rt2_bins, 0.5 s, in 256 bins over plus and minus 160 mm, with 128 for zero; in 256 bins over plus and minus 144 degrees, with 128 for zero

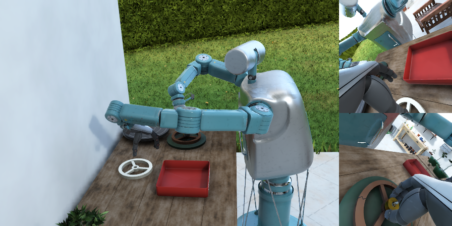R 451 -16 49, 0 0 -100, -38 93 0, 24, tips 15 28 124, 24 67 126, 6 67 125. L 571 314 126, 0 0 -100, 72 70 0, 88, tips 15 5 125, 24 -98 125, 7 -99 125. Base. Camera 208 1507 800, 19 -90 -38, -98 -18 -6

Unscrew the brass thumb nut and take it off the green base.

0 128 128 128 128 128 174 231 128 129 127 128 127 128 128 127 128 128 128 128 128 128 128 20 128 128 128 128 128 128 128 128 128 128 128 128
